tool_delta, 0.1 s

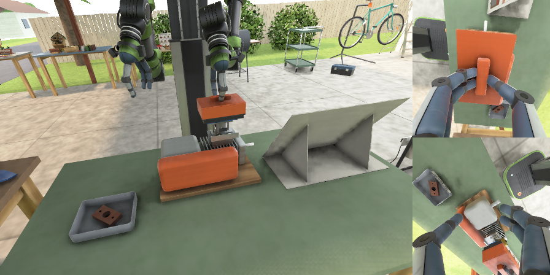R -236 201 673, 1 100 0, 27 0 96, 65, tips 0 -42 145, 12 40 146, -12 40 146. L 32 236 659, 0 100 3, 20 3 -98, 14, tips 0 17 144, 12 -14 146, -12 -14 146. Base. Camera 532, -3 52 86, 100 6 0

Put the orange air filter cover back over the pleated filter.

R500500500500500500501t500500500i500500500m500500500 L500500496500500500486t500499500i500501500m500501500 B500500500
